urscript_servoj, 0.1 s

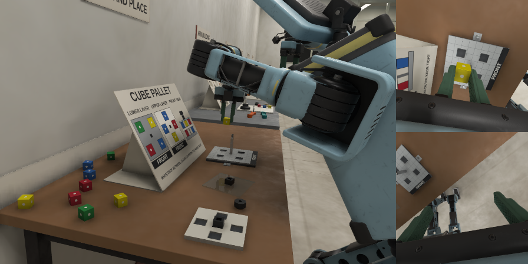R joints 154 58 -81 112 -58 115 -117, 393 -286 331, 0 0 -100, 0 -100 0, 110. L joints 136 4 -96 80 103 -88 10, 514 -39 144, 2 1 -100, -91 -42 -2, 24. Torso joints 330. Base. Camera -92 866 352, 62 -75 -24, -76 -65 5
servoj([2.6879, 1.0037, -1.4074, 1.9526, -1.0131, 2.0105, -2.0380]) # right
rq_move(0) # right
servoj([2.3771, 0.0759, -1.6825, 1.4040, 1.8037, -1.5285, 0.1678]) # left
rq_move(199) # left
set_torso([0.330])
set_base([0.000, 0.000, 0.0000])

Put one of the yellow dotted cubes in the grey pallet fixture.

servoj([2.3598, 0.0807, -1.6918, 1.4007, 1.7864, -1.5163, 0.1671]) # left
rq_move(254) # left
set_base([0.000, 0.000, 0.0001])
